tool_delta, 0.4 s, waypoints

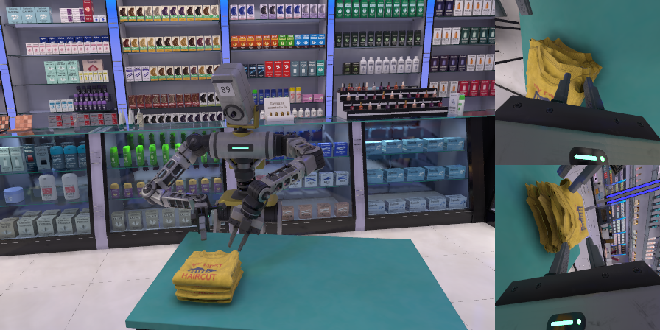R -179 563 1270, 12 22 -97, -3 -97 -22, 32. L -58 572 1180, -41 91 -2, 91 41 -7, 26. Base. Camera 679, -1 24 97, 100 3 0

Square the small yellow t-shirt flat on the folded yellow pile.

R500499500501500500500 L496500505493508508500 B500500500
